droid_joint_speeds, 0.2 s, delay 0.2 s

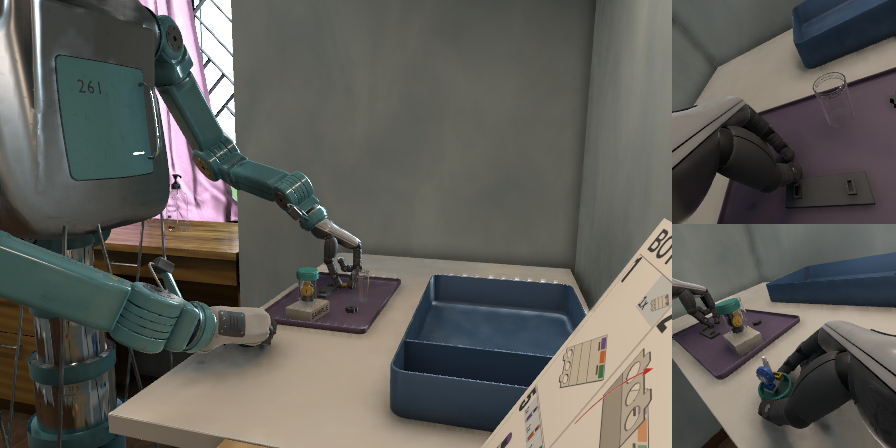R joints 23 26 -55 67 -60 31 146, 388 -32 14, -30 77 -57, 92 38 2, 20, tips 16 21 125, 15 70 126, 7 44 67. L joints 7 37 -30 97 5 -53 68, 447 286 19, 8 -19 -98, -91 -41 0, 0, tips 16 -37 124, 16 -59 126, 6 -43 74. Torso joints 401. Base. Camera 754 -732 326, -30 94 -17, 95 30 0

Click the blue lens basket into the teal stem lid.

[-0.21, 0.12, -0.20, 0.43, -0.05, -1.01, 0.35, 0.94, 0.000, 0.000, 0.000, 0.000, 0.000, 0.000, 0.000, 0.000, 0.007, -0.02, 0.09, 0.04, -0.03, 0.10, 0.08, -0.04, 0.99, 0.000, 0.000, 0.000, 0.000, 0.000, 0.000, 0.000, 0.000, 0.000, 0.000, 0.000, 0.000, 0.00]
